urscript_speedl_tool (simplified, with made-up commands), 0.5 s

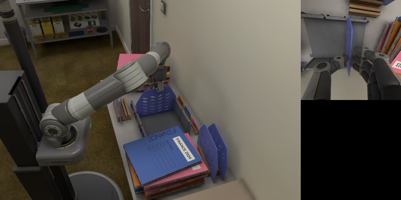R 50 949 1165, -4 99 13, -30 -14 94, 14, tips 0 -20 176, 30 17 178, 0 17 178, -30 17 178. Base. Camera 1181, 1 67 74, 100 -1 0

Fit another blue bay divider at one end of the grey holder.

speedl(in_tool([0.069, 0.042, -0.080, 0.04, 0.03, -0.55]), a=5)
rq_move(231)
set_thumb([0.000, 0.000, 0.000])
set_index([0.000, 0.000, 0.000])
set_middle([0.000, 0.000, 0.000])
set_ring([0.000, 0.000, 0.000])
set_base([0.000, 0.000, 0.000])
